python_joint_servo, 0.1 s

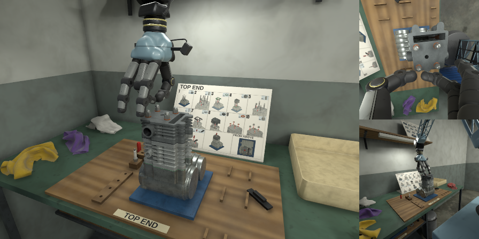R joints -8 19 -20 102 6 65 168, 649 -87 296, -7 0 -100, -100 4 7, 8, tips 0 -17 159, 30 95 176, 0 14 162, -30 95 176. Torso joints 456. Base. Camera 204 -407 442, 82 45 -35, 48 -88 -1
arm.servo_j([-0.146, 0.323, -0.355, 1.774, 0.106, 1.137, 2.937])
arm.gripper.move(0.008)
arm.move_thumb(0.000, -0.017, 0.159)
arm.move_index(0.030, 0.095, 0.176)
arm.move_middle(0.000, 0.014, 0.162)
arm.move_ring(-0.030, 0.095, 0.176)
torso.move(0.456)
base.move(0.000, 0.000, 0.000)

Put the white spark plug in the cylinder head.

arm.servo_j([-0.136, 0.317, -0.297, 1.772, 0.063, 1.127, 2.672])
arm.gripper.move(0.018)
arm.move_thumb(0.000, -0.023, 0.158)
arm.move_index(0.030, 0.115, 0.164)
arm.move_middle(0.000, 0.021, 0.160)
arm.move_ring(-0.030, 0.115, 0.164)
